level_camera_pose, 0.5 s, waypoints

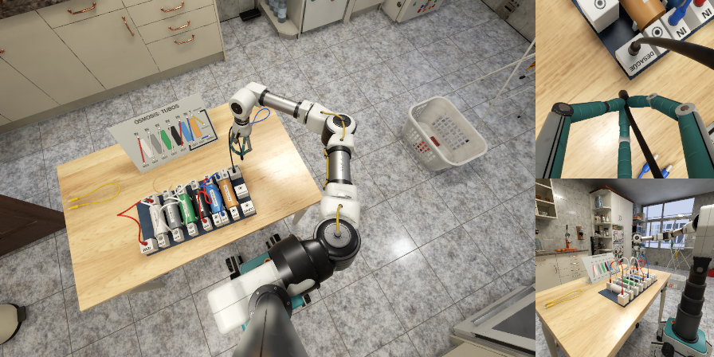R -122 1008 515, -9 98 -19, -71 7 70, 1, tips 0 -5 200, 9 5 201, -5 3 200. Base. Camera 1122, 0 93 36, 100 0 0
R469752379491598481429507570001t500500500i500500500m500500500 B500500500

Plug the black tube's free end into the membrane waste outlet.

R485730375490599491428499569022t500519492i475486488m522487489
